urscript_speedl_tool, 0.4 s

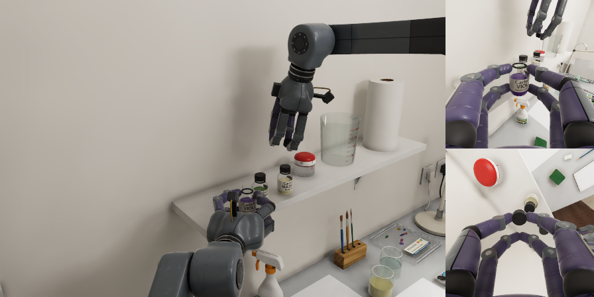R 141 358 960, -19 96 22, 0 22 -98, 20, tips 22 -20 175, 22 19 175, -22 5 175, -22 -7 175. L 41 444 787, 23 6 97, 97 0 -23, 26, tips 22 22 175, 22 -24 175, -22 -26 175, -22 24 175. Camera 1696, -1 36 93, 100 3 0

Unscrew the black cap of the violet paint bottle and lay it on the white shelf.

speedl(in_tool([-0.028, -0.075, 0.088, 0.23, -0.08, 1.85]), a=5) # right
rq_move(247) # right
set_thumb([0.000, 0.000, 0.000]) # right
set_index([0.000, 0.000, 0.000]) # right
set_middle([0.000, 0.000, 0.000]) # right
set_ring([0.000, 0.000, 0.000]) # right
speedl(in_tool([-0.014, -0.081, 0.044, 0.07, 0.00, 0.00]), a=5) # left
rq_move(236) # left
set_thumb([0.000, 0.000, 0.000]) # left
set_index([0.000, 0.000, 0.000]) # left
set_middle([0.000, 0.000, 0.000]) # left
set_ring([0.000, 0.000, 0.000]) # left
